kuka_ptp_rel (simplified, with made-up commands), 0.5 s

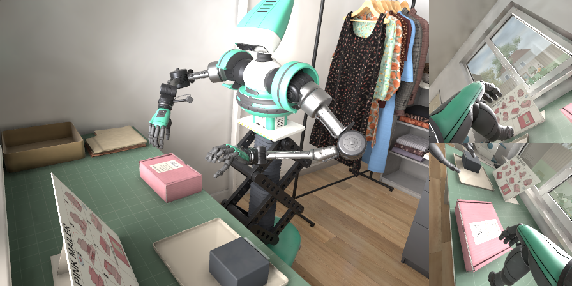R joints 74 51 -73 114 65 -60 19, 489 -82 905, -1 -1 -100, 72 69 -2, 71, tips 12 3 123, 21 89 125, 3 88 126, -13 89 121, -28 91 109. L joints -15 60 -27 133 103 62 -70, 449 247 925, 90 12 -42, -42 -5 -91, 69, tips 15 -5 125, 21 -89 125, 4 -89 126, -12 -89 122, -27 -89 109. Torso joints 238. Base. Camera 991 1095 1440, -50 -77 -39, -85 53 3

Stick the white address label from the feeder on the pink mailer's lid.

R: PTP_REL {A1 -0.85, A2 8.75, A3 4.11, A4 -2.72, A5 10.40, A6 2.70, A7 -13.20}
R: GRIP(71.1)
R: SET_thumb({thumb_x 0.9, thumb_y 0.4, thumb_z -0.4})
R: SET_middle({middle_x 0.9, middle_y -0.3, middle_z 0.2})
L: PTP_REL {A1 -4.78, A2 5.06, A3 3.40, A4 1.78, A5 0.04, A6 2.69, A7 3.63}
L: GRIP(69.6)
L: SET_little({little_x -0.2, little_y -3.1, little_z -1.1})
